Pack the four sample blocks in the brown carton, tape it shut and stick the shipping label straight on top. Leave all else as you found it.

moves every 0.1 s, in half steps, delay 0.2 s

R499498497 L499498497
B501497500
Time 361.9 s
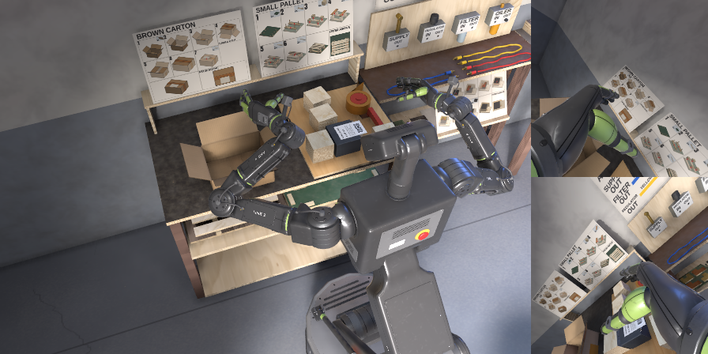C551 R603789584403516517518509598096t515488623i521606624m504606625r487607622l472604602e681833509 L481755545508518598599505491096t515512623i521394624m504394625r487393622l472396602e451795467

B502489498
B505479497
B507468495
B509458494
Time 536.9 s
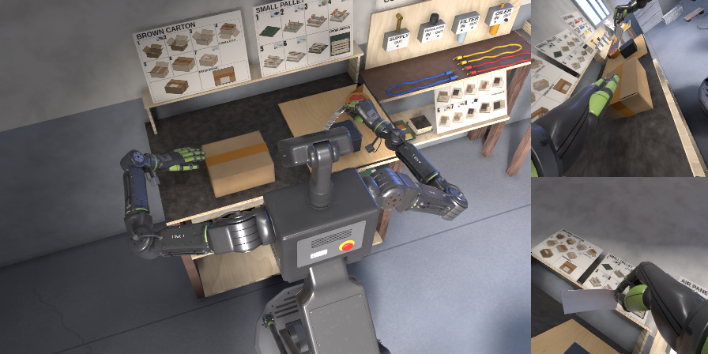C551 R553810581439543567471410532000t514547622i517554625m506545563r490543556l478542551e633826482 L403830525518597513421523443029t556396574i527357597m504347602r482355597l460376585e391801437

R404502466507500505500 L503498499
R404502466506500507500e455526533
R404500466506500507500e445534531
R405500464507500505500e433542526 L501498498
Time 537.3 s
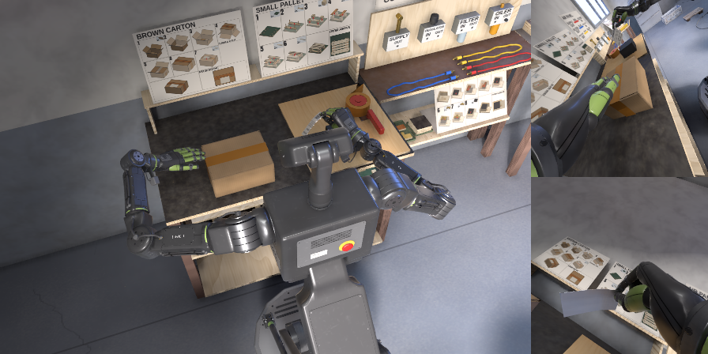C551 R532810574438536569476407527000t514547622i517554625m506545563r490543556l478542551e625833488 L403830525518597513421522443029t556396574i527357597m504347602r482355597l460376585e391801437

R405502464507500505500e421548516
R404502466507500505500e414548509
R406502466506500507500e406546501
R406502464506500507500
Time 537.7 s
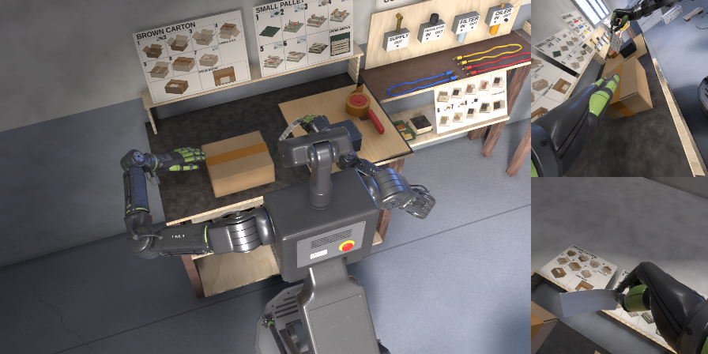C551 R510811566436530571480405522000t514547622i517554625m506545563r490543556l478542551e610841493 L403830525518598513421522443029t556396574i527357597m504347602r482355597l460376585e391801437

R406500464507500505500
R406500466507500505500t510533480i511458469
R406502466506500507500e406520486
R405502464506500507500e426500516
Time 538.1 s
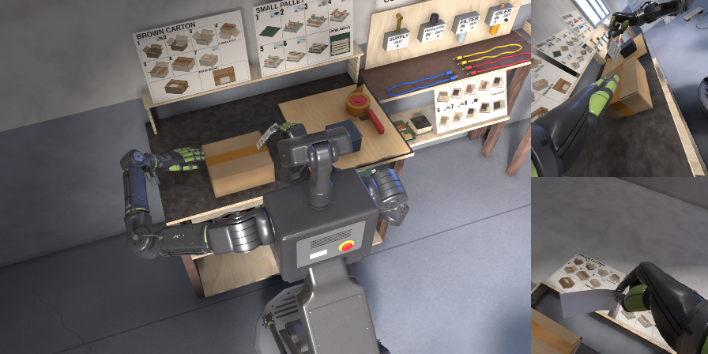C551 R489811559436524573484403518000t514547622i517554625m506545563r490543556l478542551e589851492 L403830525518597513421522443029t556396574i527357597m504347602r482355597l460376585e391801437

R406500464508500508500e436488538
R421512471508500508500e445488527
R441528475509500508500e458492512
R465526481508498506500
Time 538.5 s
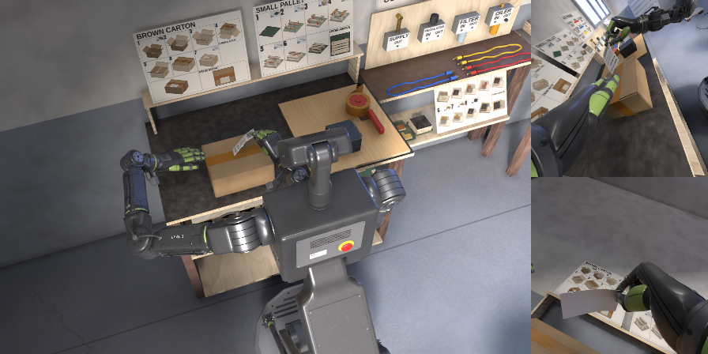C551 R468812552435517574489401513000t514546622i516554625m506545563r490543556l478542551e571852494 L403830524518597513421522443029t556396574i527357597m504347602r482355597l460376585e391801437

R487512490
hold
hold
R504498500
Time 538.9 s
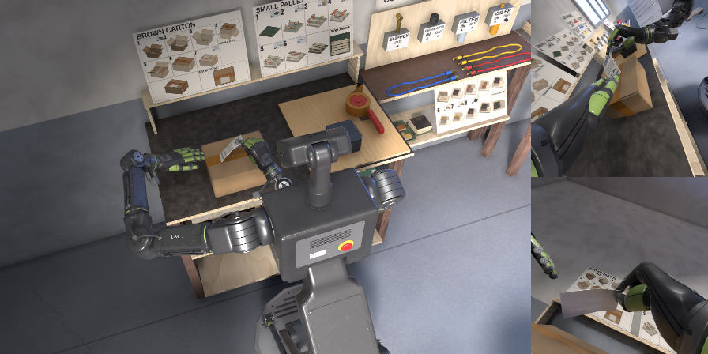C551 R458816549434510574493401508000t514546622i516554625m506545563r490543556l478542551e565851496 L403830524518597513421522443029t556396574i527357597m504347602r482355597l460376585e391801437

hold
hold
R505498498
hold
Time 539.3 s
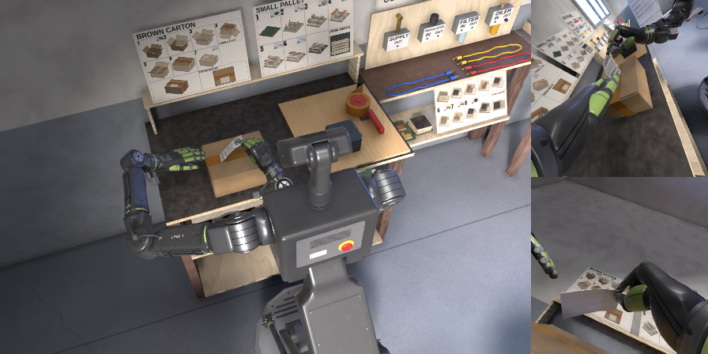C551 R459816549434511574493401508000t514546622i516554625m506545563r490543556l478542551e566851496 L403830524518597513421522443029t556396574i527357597m504347602r482355597l460376585e391801437

hold
R503500499 L506498501
R508514497498500499500 L524508506
R513528495496500498500 L541520511
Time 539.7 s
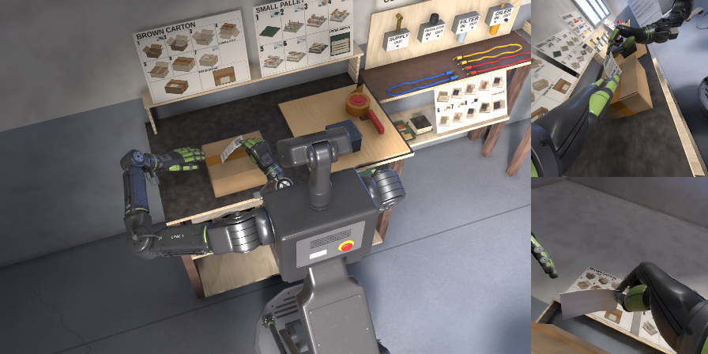C551 R459816548434511574493401508000t514546622i516554625m506545563r490543556l478542551e566851496 L403830524518597513421522443029t556396574i527357597m504347602r482355597l460376585e391801437

R516534494496500498500 L549524512
R516534494495500496500 L549522512e503508499
R515534496495500496500 L549522512501498498500
R512530497495500496500 L547522511
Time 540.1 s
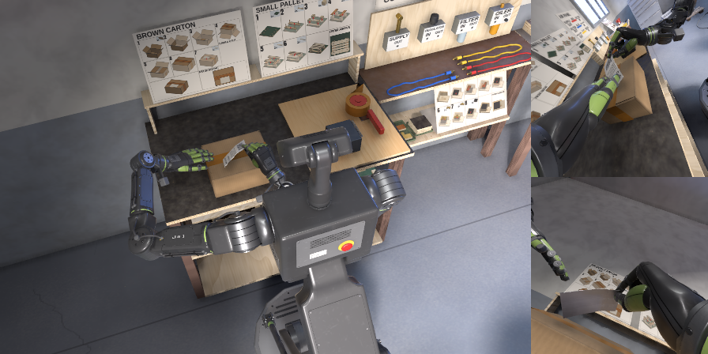C551 R461823548434513574491401510000t514546622i516554625m506545563r490543556l478542551e569852495 L411835527518598513421522443029t556396574i527357597m504347602r482355597l460376585e392803437

R512530497494500493500 L549524512
R512528497494500493500 L547524513
R512522498493500495500 L539526510
R508514497493500495500t511533480 L527528507
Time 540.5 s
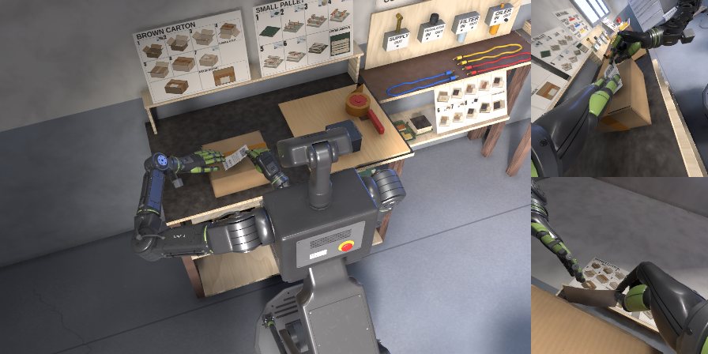C551 R464830547435520573487402514000t514546622i516554625m506545563r490543556l478542551e572853493 L421841530519597513422523442029t556396574i527357597m504347602r482355597l460376585e393806438

R505510498495500496500 L522530505
R505508498495500496500 L520530504
L514526504
L510522502
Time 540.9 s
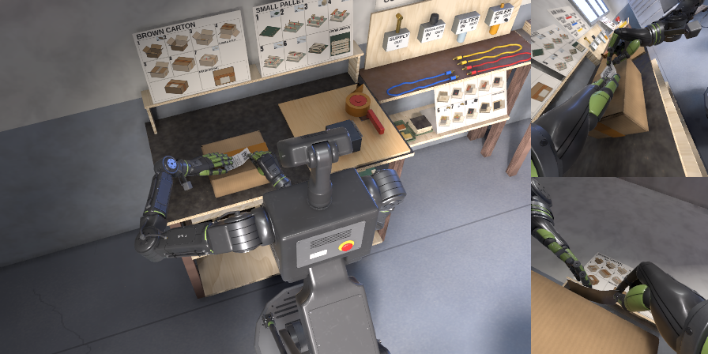C551 R465834547436525572483403519000t514546622i516554625m506545563r490543556l478542551e574854491 L427847531519597513422523442029t556396574i527357597m504347602r482355597l460376585e395809440

R503500499 L506522501
L504520500
R503498499 L504514500
Lm500501502
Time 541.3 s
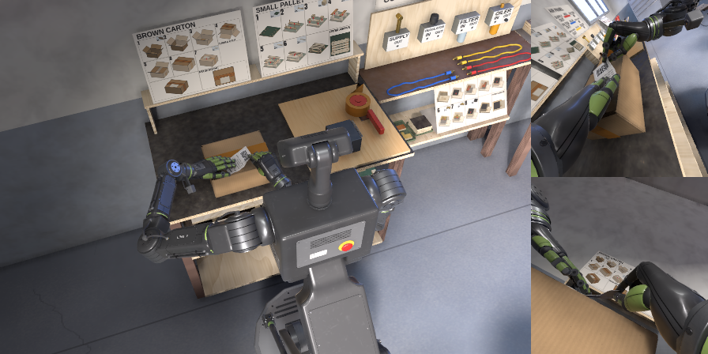C551 R465835547436526572483403519000t514546622i516554625m506545563r490543556l478542551e574854490 L429852532519597514422524442031t556396574i527356596m504345599r482355597l460376585e396812440

Li500501502r500501502
Lm500502503
Lm500504506
L504510500i500501501m500505507
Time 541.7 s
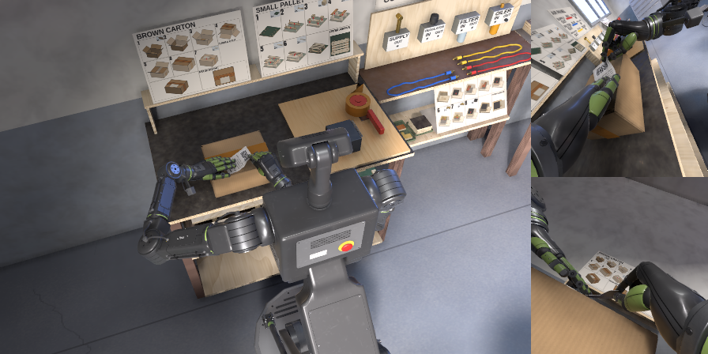C551 R465834547436526572483403519000t514546623i516554625m506545563r490543556l478542551e575854490 L429853532520597515422525443032t556396574i527355595m504343598r482354596l460376585e396813440

L504516500496500505500i500502502m500506507
L505516498
Li499502502m500507508
Li499503503r499502502
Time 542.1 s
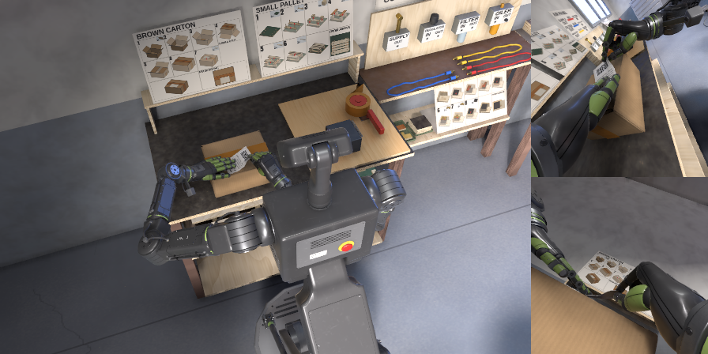C551 R465835546436526572483403519000t514546623i516554625m506545563r490543556l478542551e575854490 L429854532521596517423527443032t556396574i527355595m505343598r483354596l460376585e396813440

Li499504504m500508509
L503510499m500509509r499502503
L503494497m500508509
Rt512533480i511458468 L500476496i499504504m500509510
L484460491
